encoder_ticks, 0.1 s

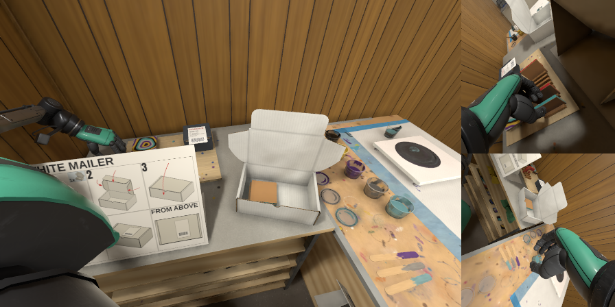R joints -1 57 25 124 90 -88 -49, 383 -318 293, 24 -8 -97, 35 94 1, 25, tips 15 27 124, 21 67 125, 4 66 125, -13 67 122, -27 69 109. L joints 42 84 -65 46 142 -76 -104, 329 650 124, -1 0 -100, -64 77 1, 21, tips 15 -29 124, 21 -64 126, 4 -65 125, -12 -65 121, -28 -67 109. Torso joints 338. Base. Head 29 40. Camera 92 41 602, 64 37 -67, 48 -88 -2
2041,2697,2327,3456,3070,1046,1489,25,15,27,124,21,67,125,4,66,125,-13,67,122,-27,69,109,2529,3008,1313,2566,3669,1186,861,21,15,-29,124,21,-64,126,4,-65,125,-12,-65,121,-28,-67,109,338,0,0,2048,2376,2506

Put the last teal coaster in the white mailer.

2043,2698,2325,3455,3070,1047,1490,25,15,27,124,22,68,125,4,66,125,-13,67,122,-27,69,109,2528,2965,1315,2509,3663,1182,843,20,15,-29,124,21,-64,126,4,-65,126,-12,-65,121,-28,-67,109,338,0,0,2048,2376,2506
